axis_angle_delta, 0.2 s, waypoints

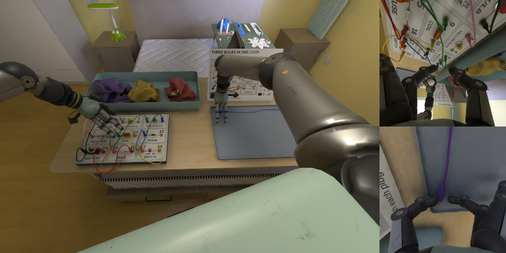R 647 -377 14, -4 2 -100, -97 25 5, 18, tips 0 -18 129, 23 102 129, 0 17 130, -23 102 129. L 632 166 176, 10 -49 -87, 98 19 0, 23, tips 0 21 145, 23 -101 131, 0 -19 146, -23 -98 133. Base. Head -19 54. Camera 126 -23 685, 55 -19 -81, -32 -95 0

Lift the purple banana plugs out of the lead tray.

right position: -0.1 0.1 -0.1; rotation: -0.69 -0.70 -0.20 0.1; gripper: 1.8; thumb: 0.0 0.0 0.0; index: 0.0 0.0 0.0; middle: 0.0 0.0 0.0; ring: 0.0 0.0 0.0
left position: 0.0 0.0 0.0; gripper: 2.4; thumb: 0.0 0.0 0.0; index: 0.0 -0.2 -0.2; middle: 0.0 -0.1 0.0; ring: 0.0 -0.5 -0.4
base: 0.0 0.0 0.0
head: 0.1 0.0
